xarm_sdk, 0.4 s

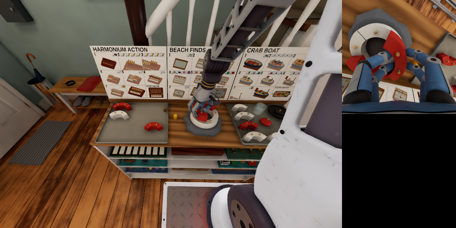R 693 60 114, -4 8 -100, -44 89 9, 24, tips 18 -19 146, 18 21 146, -18 21 146, -18 -20 146. Base. Camera 292 191 552, 66 1 -76, 2 -100 0
arm.set_servo_cartesian([693.5, 59.8, 114.5, 174.7, 0.2, -153.6])
arm.set_gripper_position(163)
arm.move_thumb(17.7, -19.4, 145.5)
arm.move_index(18.4, 20.8, 145.5)
arm.move_middle(-18.4, 21.0, 145.8)
arm.move_ring(-18.4, -19.8, 145.6)
base.move(0.0, 0.0, 0.0)

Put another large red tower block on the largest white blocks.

arm.set_servo_cartesian([693.5, 59.0, 112.3, 175.1, 0.0, -153.5])
arm.set_gripper_position(64)
arm.move_thumb(18.8, 8.4, 130.7)
arm.move_index(17.4, -19.2, 122.5)
arm.move_middle(-19.4, -21.0, 121.8)
arm.move_ring(-19.4, 19.2, 122.6)
base.move(0.0, -0.1, 0.0)
